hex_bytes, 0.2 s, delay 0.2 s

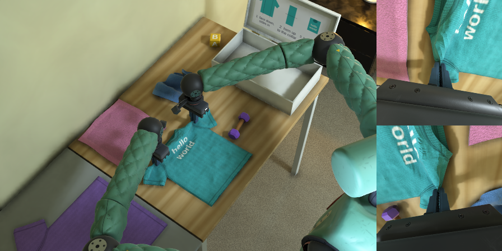R -41 1633 1190, 0 100 0, -80 0 60, 4. L -186 1632 999, 0 100 0, 80 0 -61, 3. Base. Camera 1670, -3 81 58, 100 4 0

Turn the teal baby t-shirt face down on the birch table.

7FA8087A3800800800FD08038007A8800800800FB7800800800
